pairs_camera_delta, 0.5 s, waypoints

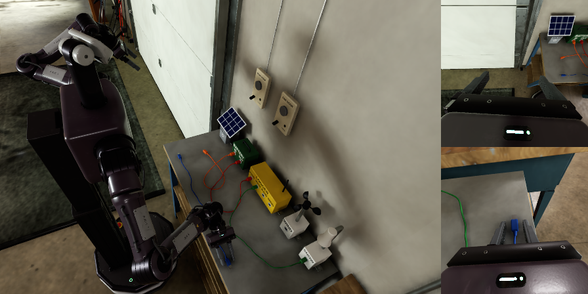R 29 457 1020, 29 96 -3, -90 26 -34, 36. L -441 -442 1305, 53 38 76, 34 72 -60, 110. Base. Camera 1909, 7 -68 -73

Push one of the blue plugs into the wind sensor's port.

R: position x=+0 y=+0 z=+0 rotation rx=+0.3 ry=+0.2 rz=-0.1 grip=-36 | L: position x=+0 y=+0 z=+0 | base forward=+0 left=+0 turn_left=+0.0
